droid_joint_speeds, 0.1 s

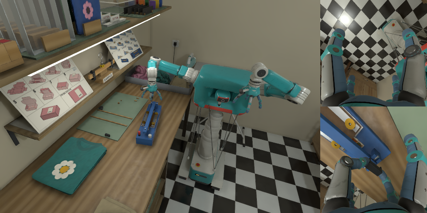R joints -40 94 54 119 -78 97 13, 273 -510 979, 0 0 -100, -99 -15 0, 27, tips 0 -19 121, 75 0 122, 0 21 122, -75 0 122. L joints 107 47 -53 94 -66 115 -11, 395 131 1166, 1 0 -100, 0 -100 0, 126, tips 0 73 123, 73 0 123, 0 -73 123, -73 0 123. Torso joints 382. Base. Camera 1416 -82 1773, -78 -24 -58, -32 95 4

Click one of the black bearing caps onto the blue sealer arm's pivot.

[0.01, 0.03, 0.00, 0.01, 0.01, 0.00, 0.03, 0.90, 0.000, 0.000, 0.000, 0.000, 0.000, 0.000, 0.000, 0.000, 0.000, 0.000, 0.000, 0.000, -0.02, 0.03, 0.01, 0.01, 0.00, 0.00, -0.02, 0.00, 0.000, 0.000, 0.000, 0.000, 0.000, 0.000, 0.000, 0.000, 0.000, 0.000, 0.000, 0.000, 0.000, -0.013, 0.000, 0.00]
